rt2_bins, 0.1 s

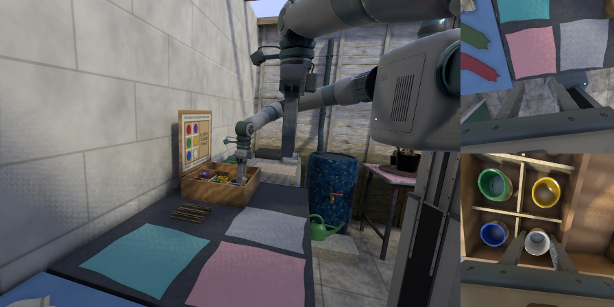R 562 -339 64, 1 0 -100, -27 -96 0, 53. L 481 220 329, 0 0 -100, -27 -96 0, 59. Base. Camera 598 725 409, 2 -98 -19, -100 -3 4

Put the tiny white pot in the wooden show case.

0 128 128 128 128 128 128 130 128 128 128 128 128 128 137 128 128 128
